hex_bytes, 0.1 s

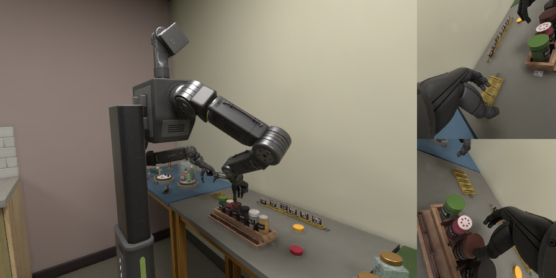R 126 401 1032, 2 100 1, 44 -2 90, 54, tips 13 6 104, 20 72 105, 6 73 105, -9 34 52, -18 33 48. L -13 384 1276, 0 100 0, -100 0 -7, 45, tips 13 -10 105, 20 -68 105, 6 -68 106, -9 -34 55, -18 -33 50. Base. Camera 1341, 0 11 99, 100 3 0

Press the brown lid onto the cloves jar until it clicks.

80082283380080080053B8008008008008008008008008008008008007FE7FF80D800800800800800800704800800800800800800800800800800800800800800800800800800
